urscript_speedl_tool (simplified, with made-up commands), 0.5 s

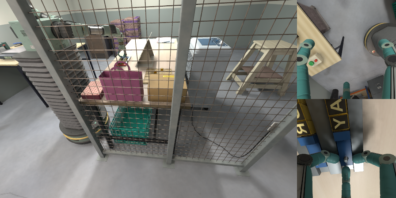R -344 560 1562, 0 100 0, -71 0 70, 25, tips 0 -25 132, 20 10 132, -13 6 128. L -1179 309 1585, 0 100 0, 99 0 -17, 142, tips 0 82 147, 71 -41 147, -71 -41 147. Base. Camera 579, -3 63 78, 100 5 0

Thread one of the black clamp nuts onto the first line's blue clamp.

right: speedl(in_tool([0.000, 0.000, 0.000, 0.00, 0.00, 0.00]), a=5)
right: rq_move(181)
right: set_thumb([0.000, -0.007, 0.000])
right: set_index([0.008, 0.006, 0.000])
right: set_middle([-0.020, 0.013, 0.007])
left: speedl(in_tool([0.000, 0.000, 0.000, 0.00, 0.00, 0.00]), a=5)
left: rq_move(0)
left: set_thumb([0.000, 0.000, 0.000])
left: set_index([0.000, 0.000, 0.000])
left: set_middle([0.000, 0.000, 0.000])
set_base([0.000, 0.000, 0.000])
